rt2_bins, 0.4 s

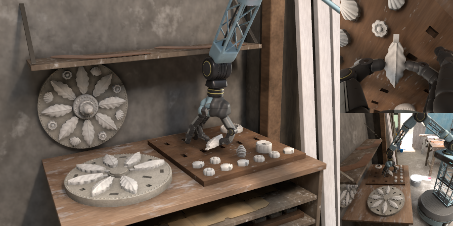R 725 -225 69, 3 5 -100, 100 9 4, 42, tips 0 -36 158, 30 94 177, 0 29 160, -30 94 177. Base. Camera 36 867 541, 61 -75 -27, -78 -62 -5

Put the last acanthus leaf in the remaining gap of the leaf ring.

0 147 202 129 126 124 43 210 128 128 128 128 128 128 128 128 128 128 128 128 128 128 128
